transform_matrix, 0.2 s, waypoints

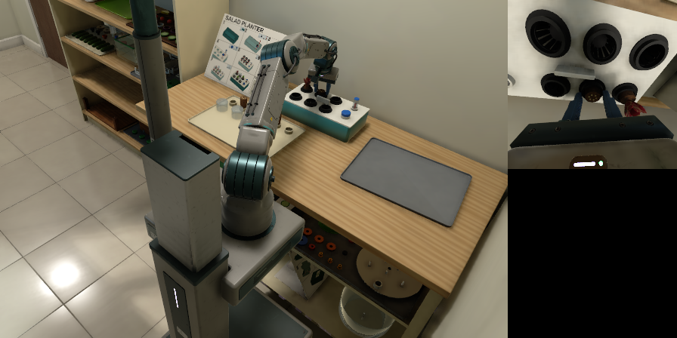R 782 223 107, 32 10 -94, -30 96 0, 38. Base. Camera -504 -473 906, 59 47 -66, 65 -76 4
matrix: -0.899 -0.296 0.323 0.782 -0.277 0.955 0.102 0.223 -0.339 0.003 -0.941 0.107; gripper: 0.038
base: 0.000 0.000 0.000

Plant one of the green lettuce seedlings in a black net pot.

matrix: -0.899 -0.295 0.323 0.781 -0.276 0.956 0.103 0.224 -0.339 0.003 -0.941 0.115; gripper: 0.043
